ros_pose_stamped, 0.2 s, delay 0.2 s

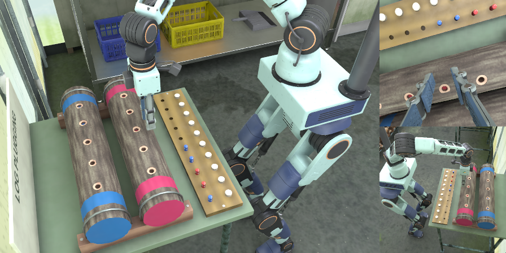R 505 6 172, 1 0 -100, -1 100 0, 34. Base. Camera 646 746 887, -24 -66 -71, -94 34 0
pose: {position: {x: 0.5050, y: 0.0061, z: 0.1723}, orientation: {x: -0.003, y: 1.000, z: -0.002, w: 0.005}}
gripper: {position: 0.0339}
base: {forward: 0.0000, left: 0.0000, turn_left: 0.000}

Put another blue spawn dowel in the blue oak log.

pose: {position: {x: 0.4258, y: 0.0199, z: 0.1252}, orientation: {x: -0.003, y: 1.000, z: -0.001, w: 0.003}}
base: {forward: -0.0002, left: 0.0002, turn_left: 0.000}
